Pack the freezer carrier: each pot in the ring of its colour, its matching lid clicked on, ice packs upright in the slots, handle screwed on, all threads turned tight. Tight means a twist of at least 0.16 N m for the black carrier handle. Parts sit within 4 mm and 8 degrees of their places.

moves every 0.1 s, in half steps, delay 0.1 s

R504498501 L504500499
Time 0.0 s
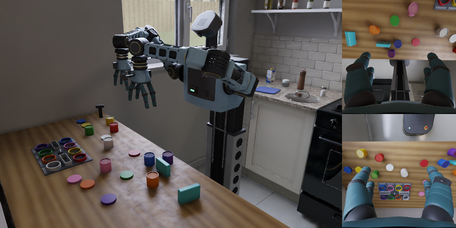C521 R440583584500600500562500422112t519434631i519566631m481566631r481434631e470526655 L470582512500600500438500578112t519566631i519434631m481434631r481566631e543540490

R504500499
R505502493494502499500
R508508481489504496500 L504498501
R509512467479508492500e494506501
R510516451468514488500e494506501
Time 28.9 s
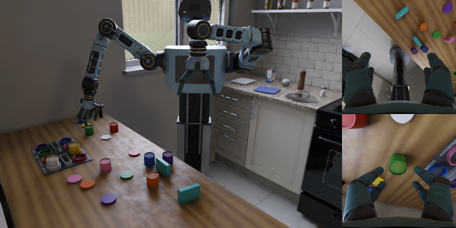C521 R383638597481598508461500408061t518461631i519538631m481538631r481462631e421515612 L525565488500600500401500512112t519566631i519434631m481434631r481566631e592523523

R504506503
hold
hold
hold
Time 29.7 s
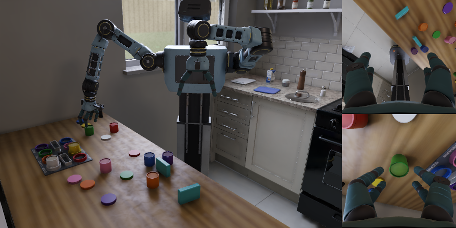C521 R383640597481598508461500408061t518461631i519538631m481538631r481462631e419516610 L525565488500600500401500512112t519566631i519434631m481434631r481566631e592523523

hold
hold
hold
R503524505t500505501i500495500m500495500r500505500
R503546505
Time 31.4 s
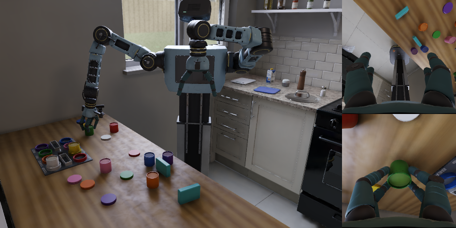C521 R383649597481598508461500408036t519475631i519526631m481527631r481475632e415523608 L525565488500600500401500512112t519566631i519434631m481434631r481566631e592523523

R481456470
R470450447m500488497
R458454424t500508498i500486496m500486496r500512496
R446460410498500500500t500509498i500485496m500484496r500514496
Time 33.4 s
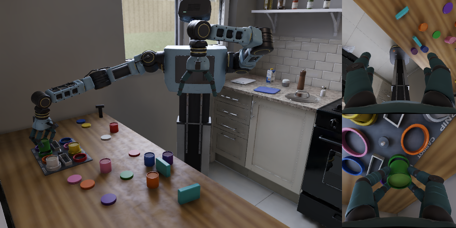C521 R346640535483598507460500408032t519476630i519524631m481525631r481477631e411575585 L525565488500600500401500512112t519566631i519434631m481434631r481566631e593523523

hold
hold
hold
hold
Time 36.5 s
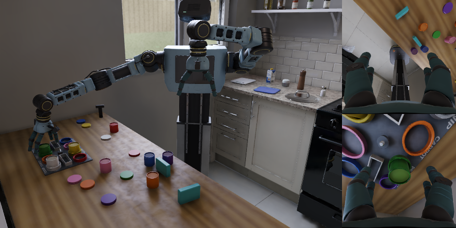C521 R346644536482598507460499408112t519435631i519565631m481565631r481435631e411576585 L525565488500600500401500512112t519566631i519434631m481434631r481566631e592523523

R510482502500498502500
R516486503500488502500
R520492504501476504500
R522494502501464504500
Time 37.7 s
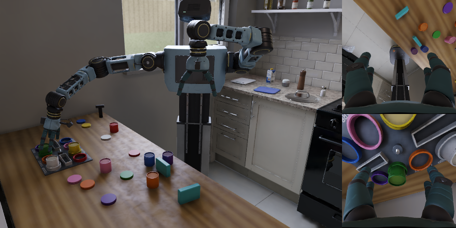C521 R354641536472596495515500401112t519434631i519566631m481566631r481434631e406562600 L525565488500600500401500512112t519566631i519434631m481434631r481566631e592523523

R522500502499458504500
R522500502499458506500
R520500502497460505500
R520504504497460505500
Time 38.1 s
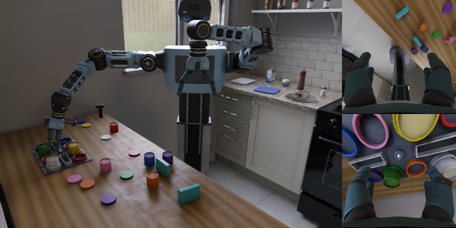C521 R358642535471595488541500409112t519434631i519566631m481566631r481434631e406552601 L525565488500600500401500512112t519566631i519434631m481434631r481566631e592523523

R518506503497462504500
R511508504497470504500
R507508504
R504508503500494500500
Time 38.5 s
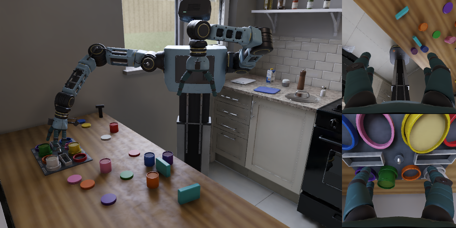C521 R360643535472594480559500419112t519434631i519566631m481566631r481434631e406546601 L525565488500600500401500512112t519566631i519434631m481434631r481566631e592523523

R504506501
hold
hold
hold
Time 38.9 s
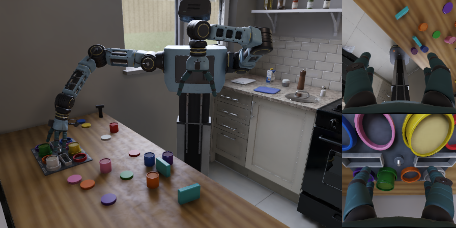C521 R360645535473594480560500420112t519434631i519566631m481566631r481434631e406548601 L525565488500600500401500512112t519566631i519434631m481434631r481566631e592523523

R502512502
R500528502500500502500
R500540502
R502540502
R505526505
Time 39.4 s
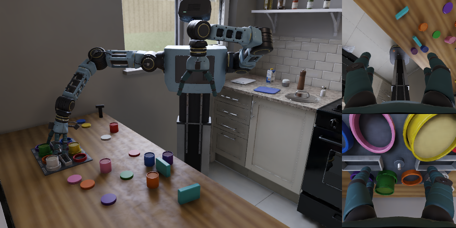C521 R360649535473594480560500420112t519434631i519566631m481566631r481434631e406552601 L525565488500600500401500512112t519566631i519434631m481434631r481566631e592523523

R511512508
R520500514
R527498520
R539498530
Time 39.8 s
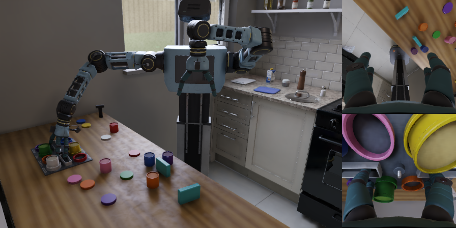C521 R361652536472594479560500420112t518434631i519566631m481566631r481434631e406554601 L525565488500600500401500512112t519566631i519434631m481434631r481566631e592523523

R550498538
R562498547
R565498552
R562498549i500501500
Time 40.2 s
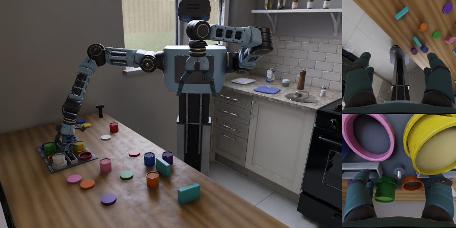C521 R367652541472594479560500420112t518434631i519566631m481566631r481434631e407545600 L525565488501600500401500512112t519566631i519434631m481434631r481566631e593523523

R555498543t502499499
R542500533
R534500525
R519498516
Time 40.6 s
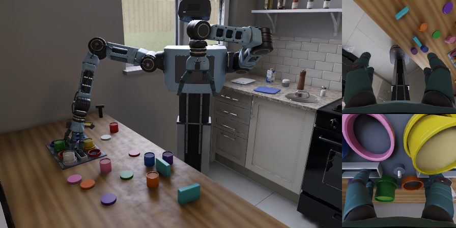C521 R376652548472594479560500420112t518434631i519566631m481566631r481434631e408537600 L525565488500600500401500512112t519566631i519434631m481434631r481566631e593523523

R511490508
R505468505
R504446503t501499500
R504454501
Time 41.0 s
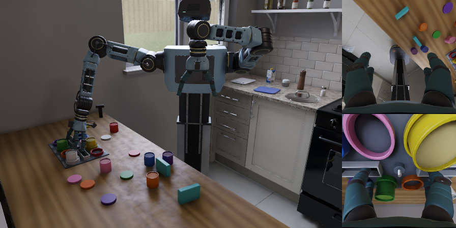C521 R378651549472594479560500420112t519434631i519566631m481566631r481434631e409535600 L525565488500600500401500512112t519566631i519434631m481434631r481566631e593523523

R504476501t499500501
hold
R500498502t499501500
hold
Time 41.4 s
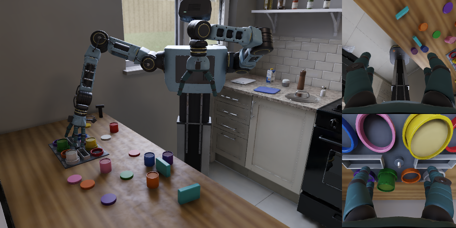C521 R378645549472594480560500420112t519433631i519566631m481566631r481434631e411530600 L525565488500600500401500512112t519566631i519434631m481434631r481566631e592523523

hold
hold
Re496512520
Re493524533
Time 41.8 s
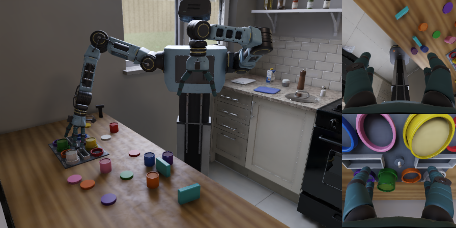C521 R378645549472594480560500420112t519434631i519566631m481566631r481434631e411529600 L525565488500600500401500512112t519566631i519434631m481434631r481566631e592523523

Re492530539
Re494530540
Re495530536
Re497526528
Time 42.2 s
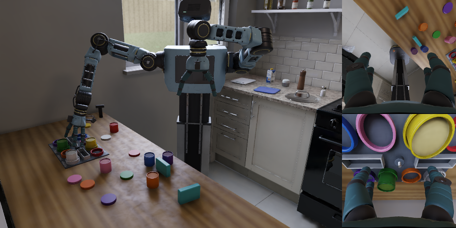C521 R378645549472594480560500420112t519434631i519566631m481566631r481434631e410533606 L525565488500600500401500512112t519566631i519434631m481434631r481566631e592523523

hold
hold
hold
hold
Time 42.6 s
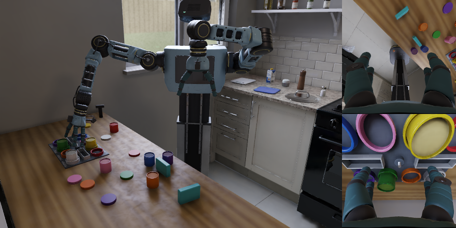C521 R378645549472594480560500420112t519434631i519566631m481566631r481434631e409536609 L525565488500600500401500512112t519566631i519434631m481434631r481566631e592523523

R516484493500506498500t500511500i500489500m500489500r500511500
R534468484503514496500t500513500i500488500m500488500r500512500
R563462468504522493500t500512500i500489500m500489500r500511500
R588464456506530491500t500511500i500490500m500490500r500511500
R606472448504532491500t500512500i500489500m500489500r500511500
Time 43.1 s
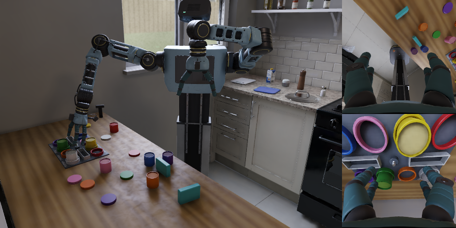C521 R383641546473595483554500416094t519446631i519556631m481555631r481444631e410535610 L525565488500600500401500512112t519566631i519434631m481434631r481566631e592523523

R612478447504534491500t500512500i500489500m500489500r500511500
R614482447504534491500t500505500i500489500m500489500r500511500
R616486450504534489500t500505500i500491500m500491500r500504500
R618488450502534488500i500496500m500496500r500504500
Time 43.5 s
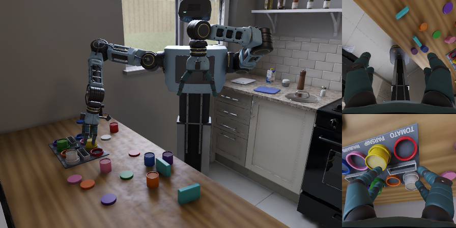C521 R402637537476597491535500406069t519459631i519544632m481544632r481456631e407543607 L525565488500600500401500512112t519566631i519434631m481434631r481566631e592523523

R620492452502534488500t500501500i500500499m500500499r500500499
R621494455500534488500t500504499i500495499m500495499r500507499
R623496457500534488500t500501500i500498500m500498500r500503500
R622496459500534488500t500505500i500493500m500493500r500506500e524602429
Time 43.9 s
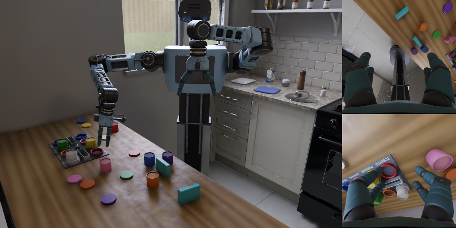C521 R424635528482598497515500401063t519461631i519540631m481539631r481460631e406562598 L525565488500600500401500512112t519566631i519434631m481434631r481566631e592523523

R622498463500534490500t500499500i500500501m500501500r500500501
R623500465500534490500i500501500m500501500r500499500
R625502468498534489500
R626506470496534487500
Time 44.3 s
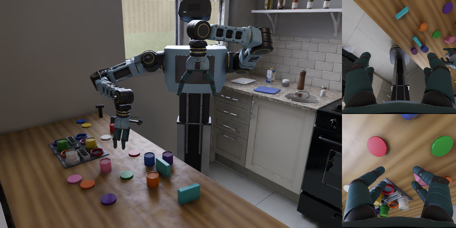C521 R446635521488599501493500400058t519463631i519537631m481537631r481463631e412579586 L525565488500600500401500512112t519566631i519434631m481434631r481566631e592523523

R622508471496534487500
R611512477496534489500
R593514482496532489500
R563520490496524491500
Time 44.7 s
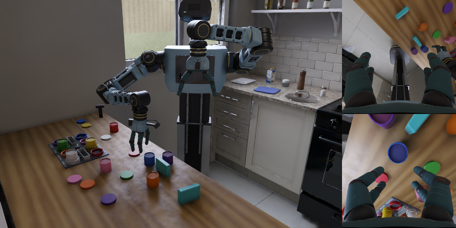C521 R468637516496600501472500404060t519462631i519538631m481537631r481462631e422591574 L525565488500600500401500512112t519566631i519434631m481434631r481566631e592523523

R535522497497514495500
R512516500498506498500
hold
hold
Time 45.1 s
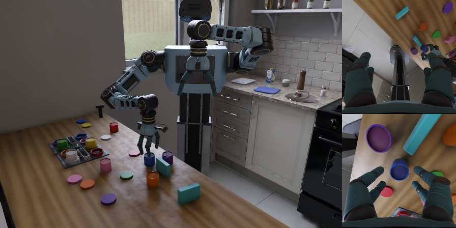C521 R476640514499600500461500408060t519462631i519538631m481537631r481462631e427596571 L525565488500600500401500512112t519566631i519434631m481434631r481566631e592523523

R502500502
hold
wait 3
R500500500
hold
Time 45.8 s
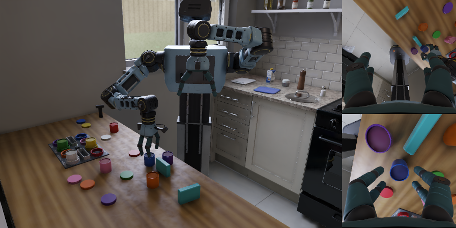C521 R476641514500600500461500408060t519462631i519538631m481537631r481462631e427596572 L525565488500600500401500512112t519566631i519434631m481434631r481566631e592523523

hold
hold
R502518502t500505500i500495500m500495500r500505500
R500538502
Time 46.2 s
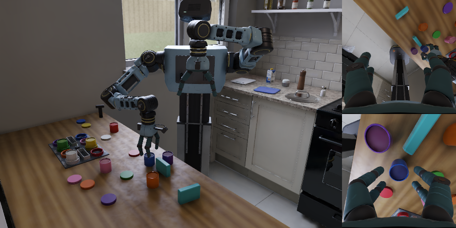C521 R476641514500600500461500408060t519462631i519538631m481537631r481462631e427596572 L525565488500600500401500512112t519566631i519434631m481434631r481566631e592523523

R500542502t500505500i500495500m500495500r500505500
R500532502t500505500i500495500m500495500r500505500
R502518502t500505500i500495500m500495500r500505500
Rt500505500i500495500m500495500r500505500
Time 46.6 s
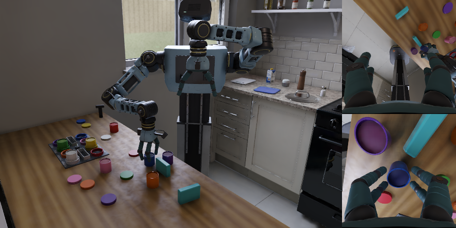C521 R475648514500600500461500408048t519469631i519532631m481532631r481468631e427597573 L525565488500600500401500512112t519566631i519434631m481434631r481566631e592523523

Rt500505500i500495500m500495500r500505500
Rt500504500i500495500m500495500r500505500
Rt500505500i500495500m500495500r500505500
Rt500504500i500495500m500495500r500505500
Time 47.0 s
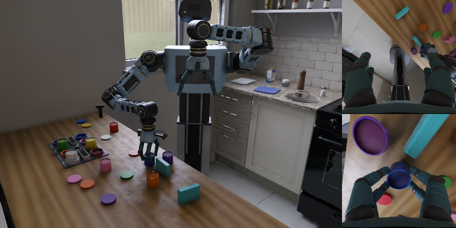C521 R476649514500600500461500408037t519474631i519527631m481526631r481473631e427598573 L525565488500600500401500512112t519566631i519434631m481434631r481566631e592523523

Rt500499500i500494500m500499500r500505500
R500496502t500502500i500496499m500496499r500504499
R495482503t500506498i500490497m500489497r500510497
R489466506t500511497i500485495m500483495r500516495
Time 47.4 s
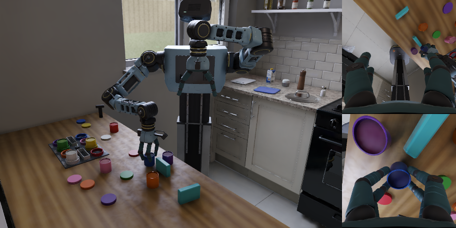C521 R475648514500600500461500408034t519475631i519525632m481525631r481475631e427598573 L525565488500600500401500512112t519566631i519434631m481434631r481566631e592523523

R467450514t500511497i500484495m500483495r500517495
R442442523i500484495
R413444536r500516495
R397452545
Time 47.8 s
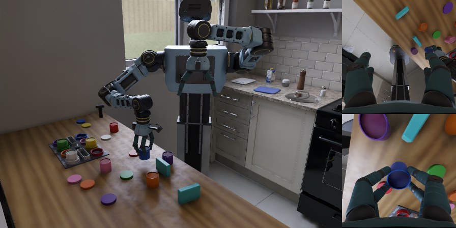C521 R468640516500600500461500408031t519476630i519524631m481524631r481476631e423594576 L525565488500600500401500512112t519566631i519434631m481434631r481566631e592523523

R388462551500500500500e433408579
R385468555
R385476557
R386480561
